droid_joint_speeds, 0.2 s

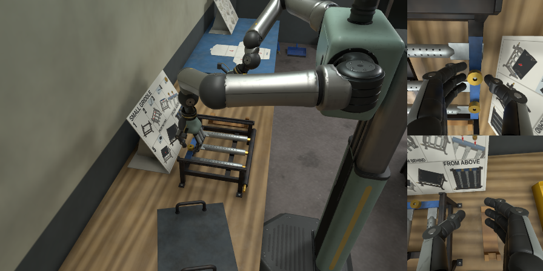R joints 98 58 -123 131 -47 -48 -123, 515 -249 193, 61 0 -79, 2 -100 1, 37, tips 0 -28 145, 23 26 147, 0 27 147, -23 26 147. L joints 85 10 -107 73 -71 1 -30, 568 45 111, 0 0 -100, 100 -6 0, 34, tips 0 27 145, 23 -24 147, 0 -25 146, -23 -24 146. Torso joints 816. Base. Camera 286 985 933, 18 -76 -62, -97 -23 -1

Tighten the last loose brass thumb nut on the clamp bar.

[0.01, 0.00, 0.01, 0.01, -0.03, 0.01, 0.03, 0.71, 0.000, 0.000, 0.000, 0.000, 0.000, 0.000, 0.000, 0.000, 0.000, 0.000, 0.000, 0.000, 0.01, 0.03, 0.03, 0.05, -0.02, -0.02, 2.08, 0.74, 0.000, 0.000, 0.000, 0.000, 0.000, 0.000, 0.000, 0.000, 0.000, 0.000, 0.000, 0.000, -0.006, 0.000, 0.000, 0.00]
